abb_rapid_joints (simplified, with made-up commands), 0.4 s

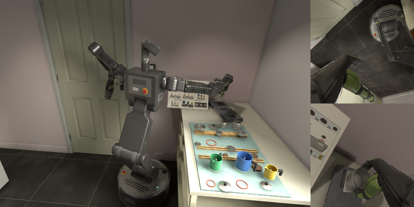R joints 72 61 -59 53 91 -63 -29, 590 -523 139, 0 1 -100, 97 25 0, 63, tips 14 8 125, 24 86 125, 7 86 125, -10 43 56, -22 42 51. L joints 17 134 -61 138 116 -70 31, 29 377 162, -88 -37 -29, -21 -25 94, 96, tips 15 12 123, 21 -106 124, 4 -106 125, -13 -107 122, -28 -104 102. Torso joints 456. Base. Camera -1153 -678 785, 81 40 -42, 45 -89 2
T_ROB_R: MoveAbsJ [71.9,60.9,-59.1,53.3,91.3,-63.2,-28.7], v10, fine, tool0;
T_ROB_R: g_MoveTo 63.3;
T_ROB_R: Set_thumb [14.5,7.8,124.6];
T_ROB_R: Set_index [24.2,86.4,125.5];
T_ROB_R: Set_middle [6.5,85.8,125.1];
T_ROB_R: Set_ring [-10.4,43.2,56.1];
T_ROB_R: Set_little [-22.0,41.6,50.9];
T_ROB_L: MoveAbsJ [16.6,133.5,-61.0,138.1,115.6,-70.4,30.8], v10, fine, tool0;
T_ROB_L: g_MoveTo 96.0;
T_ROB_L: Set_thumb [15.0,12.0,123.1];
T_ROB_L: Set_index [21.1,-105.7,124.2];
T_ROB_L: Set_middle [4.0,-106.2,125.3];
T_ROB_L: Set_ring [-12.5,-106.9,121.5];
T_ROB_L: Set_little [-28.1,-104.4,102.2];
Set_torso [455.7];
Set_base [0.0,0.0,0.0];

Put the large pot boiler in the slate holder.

T_ROB_R: MoveAbsJ [71.7,61.3,-59.0,53.7,91.5,-63.1,-28.7], v60, fine, tool0;
T_ROB_R: g_MoveTo 48.0;
T_ROB_R: Set_thumb [15.6,24.3,123.4];
T_ROB_R: Set_index [23.0,77.9,125.3];
T_ROB_R: Set_middle [6.5,77.3,124.0];
T_ROB_R: Set_ring [-10.7,42.7,55.7];
T_ROB_R: Set_little [-21.6,41.6,50.9];
T_ROB_L: MoveAbsJ [16.7,133.8,-61.2,138.4,115.6,-70.2,30.8], v20, fine, tool0;
Set_base [11.7,-5.5,1.6];
